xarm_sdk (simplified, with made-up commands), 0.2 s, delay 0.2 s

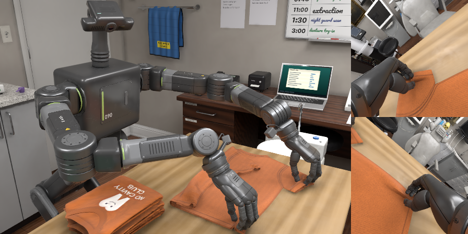R 652 -135 16, 1 0 -100, 100 0 1, 13, tips 15 32 124, 21 61 126, 4 60 125, -13 61 121, -28 62 109. L 735 147 16, 1 0 -100, -100 0 -1, 12, tips 14 -33 125, 21 -59 126, 4 -61 125, -12 -60 122, -28 -63 109. Base. Camera 909 -784 543, -54 77 -34, 82 57 -2
right.set_servo_cartesian([651.7, -135.2, 16.1, 179.6, -0.2, 90.1])
right.set_gripper_position(119)
right.move_thumb(14.7, 32.0, 124.5)
right.move_index(20.8, 60.6, 125.5)
right.move_middle(4.2, 60.3, 125.3)
right.move_ring(-12.8, 61.0, 121.5)
right.move_little(-27.8, 62.2, 109.1)
left.set_servo_cartesian([735.0, 147.1, 16.4, -179.6, -0.1, -89.9])
left.set_gripper_position(107)
left.move_thumb(14.4, -32.9, 124.9)
left.move_index(20.9, -59.2, 125.8)
left.move_middle(3.9, -60.9, 125.2)
left.move_ring(-12.4, -60.2, 121.8)
left.move_little(-27.8, -62.5, 109.3)
base.move(0.0, 0.0, 0.0)

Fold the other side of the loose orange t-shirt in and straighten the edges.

right.set_servo_cartesian([645.7, -136.0, 11.8, 179.6, -0.1, 90.0])
right.set_gripper_position(0)
right.move_thumb(14.7, 39.6, 124.5)
right.move_index(20.9, 51.4, 125.8)
right.move_middle(4.2, 52.3, 125.3)
right.move_ring(-12.8, 52.9, 121.5)
right.move_little(-27.9, 54.0, 109.1)
left.set_servo_cartesian([728.2, 148.2, 11.6, -180.0, 0.0, -89.8])
left.set_gripper_position(0)
left.move_thumb(14.6, -40.4, 124.3)
left.move_index(20.9, -50.5, 125.3)
left.move_middle(3.9, -52.8, 125.2)
left.move_ring(-12.4, -52.1, 121.8)
left.move_little(-27.9, -53.9, 109.3)
